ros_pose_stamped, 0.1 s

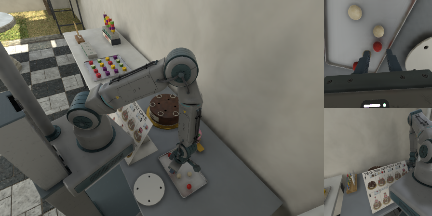R 282 -290 55, -3 14 -99, -99 -17 1, 37. Base. Camera -86 -489 882, 54 46 -70, 69 -72 6
pose: {position: {x: 0.2823, y: -0.2902, z: 0.0549}, orientation: {x: -0.762, y: 0.643, z: 0.059, w: 0.044}}
gripper: {position: 0.0365}
base: {forward: 0.0000, left: 0.0000, turn_left: 0.000}

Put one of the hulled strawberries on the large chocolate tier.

pose: {position: {x: 0.2833, y: -0.2903, z: 0.0318}, orientation: {x: -0.764, y: 0.641, z: 0.058, w: 0.044}}
base: {forward: 0.0001, left: 0.0000, turn_left: 0.000}
